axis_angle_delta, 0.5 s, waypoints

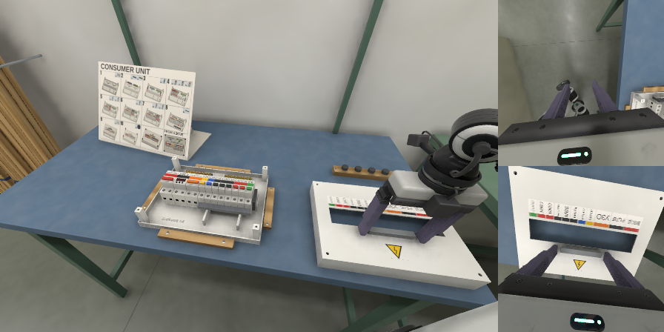R 278 -408 60, 0 0 -100, -44 -90 0, 116. L 360 353 163, 0 0 -100, 92 -38 0, 55. Base. Camera 150 -25 473, 71 -23 -67, -30 -95 0

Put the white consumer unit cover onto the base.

right position: 0.0 0.0 0.0; rotation: 0.13 0.28 0.95 0.1; gripper: 9.0
left position: 0.0 0.0 0.0; rotation: 0.31 -0.26 -0.91 0.5
base: 0.1 0.0 0.0
